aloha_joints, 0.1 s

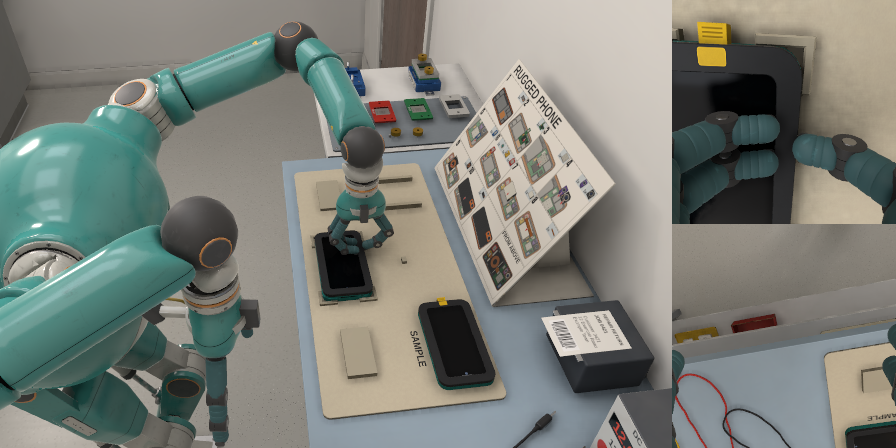R joints 59 124 -3 116 -50 101 127, 343 -358 210, 0 0 -100, 0 100 0, 126, tips 0 -75 146, 12 74 147, -12 74 147. L joints 129 52 -94 98 -74 77 78, 510 67 17, 0 -2 -100, 99 14 -1, 7, tips 0 14 130, 12 -11 130, -12 -11 130. Torso joints 374. Base. Camera 482 -786 834, -2 75 -66, 100 1 -1
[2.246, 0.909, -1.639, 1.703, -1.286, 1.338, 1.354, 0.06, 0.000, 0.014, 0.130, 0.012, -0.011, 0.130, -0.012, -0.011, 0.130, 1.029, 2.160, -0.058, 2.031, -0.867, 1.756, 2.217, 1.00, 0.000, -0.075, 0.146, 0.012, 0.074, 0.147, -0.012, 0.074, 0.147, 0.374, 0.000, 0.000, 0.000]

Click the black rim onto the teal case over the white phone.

[2.249, 0.910, -1.637, 1.702, -1.283, 1.342, 1.354, 0.05, 0.000, 0.014, 0.129, 0.012, -0.009, 0.130, -0.012, -0.010, 0.130, 1.028, 2.160, -0.057, 2.031, -0.866, 1.756, 2.217, 1.00, 0.000, -0.075, 0.146, 0.012, 0.074, 0.147, -0.012, 0.074, 0.147, 0.374, 0.000, 0.000, 0.000]
